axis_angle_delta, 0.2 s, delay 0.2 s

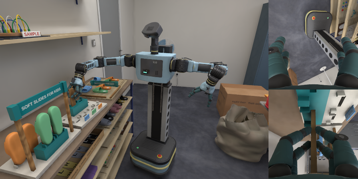R 629 -366 148, 61 12 -78, -18 98 0, 3, tips 19 -9 130, 19 10 131, -19 9 131, -19 -10 131. L 242 413 138, -13 -37 -92, 6 -93 36, 112, tips 19 66 131, 19 -66 131, -19 -66 131, -19 66 131. Base. Camera 1295 509 594, -81 -46 -37, -49 87 -2

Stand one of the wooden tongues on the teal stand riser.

right position: 0.0 0.0 -1.3; rotation: -0.24 -0.86 -0.46 0.1; gripper: 0.0; thumb: 0.0 2.5 -1.5; index: 0.0 -4.1 -3.3; middle: 0.0 -3.9 -3.3; ring: 0.0 3.8 -3.0
left position: 0.0 0.0 0.0
base: 0.0 0.0 0.0
